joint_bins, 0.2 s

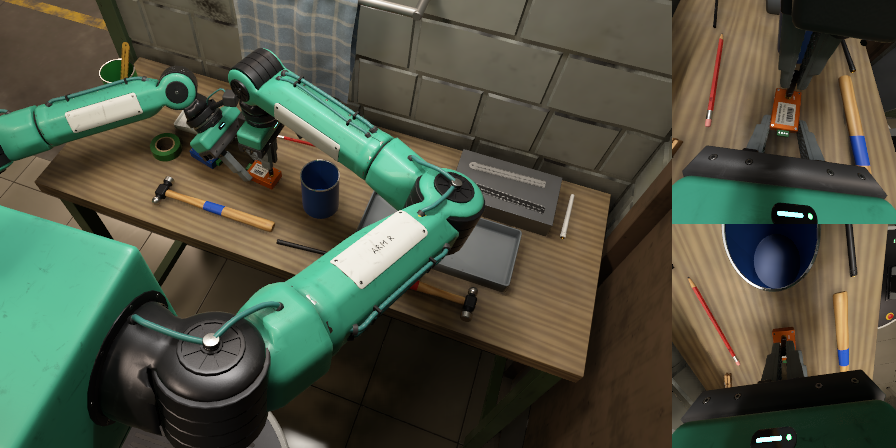R joints 72 28 -80 99 75 -94 166, 568 -82 69, -1 0 -100, -99 11 1, 8. L joints 52 24 -64 89 86 -67 -50, 576 -35 17, -12 -66 -74, -98 17 0, 39. Torso joints 608. Base. Camera -38 -409 911, 51 16 -85, 31 -95 1

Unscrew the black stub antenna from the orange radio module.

128 128 128 128 128 128 128 0 128 128 128 128 128 128 128 67 128 128 128 128
